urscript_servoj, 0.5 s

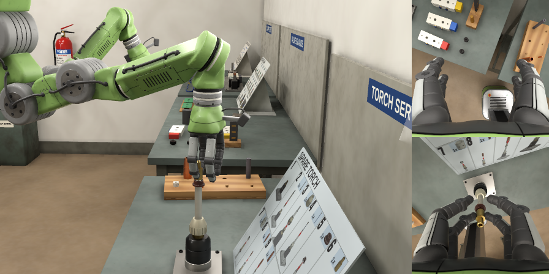R joints 39 18 81 11 124 142 -151, 482 -518 1020, 0 0 -100, -55 -84 0, 23, tips 18 -19 147, 18 20 146, -18 14 145, -18 -14 145. L joints 13 -21 93 65 61 -141 135, 535 273 1096, 46 0 -89, 0 -100 0, 126, tips 18 74 147, 18 -74 147, -18 -74 147, -18 74 147. Torso joints 713. Base. Camera 177 -1447 1363, 30 92 -26, 95 -31 1
servoj([0.6741, 0.3212, 1.4059, 0.1941, 2.1662, 2.4857, -2.6377]) # right
rq_move(208) # right
set_thumb([0.018, -0.019, 0.147]) # right
set_index([0.018, 0.020, 0.146]) # right
set_middle([-0.018, 0.014, 0.145]) # right
set_ring([-0.018, -0.014, 0.145]) # right
servoj([0.2227, -0.3745, 1.6182, 1.1387, 1.0645, -2.4627, 2.3604]) # left
rq_move(0) # left
set_thumb([0.018, 0.074, 0.147]) # left
set_index([0.018, -0.074, 0.147]) # left
set_middle([-0.018, -0.074, 0.147]) # left
set_ring([-0.018, 0.074, 0.147]) # left
set_torso([0.713])
set_base([0.000, 0.000, 0.0000])

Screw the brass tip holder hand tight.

servoj([0.7041, 0.2861, 1.3302, 0.3692, 2.0518, 2.6351, -1.9369]) # right
set_middle([-0.018, -0.002, 0.138]) # right
set_ring([-0.018, 0.002, 0.138]) # right
servoj([0.2235, -0.3774, 1.6149, 1.1436, 1.0630, -2.4599, 2.3577]) # left
set_torso([0.715])
set_base([0.000, 0.000, 0.0001])
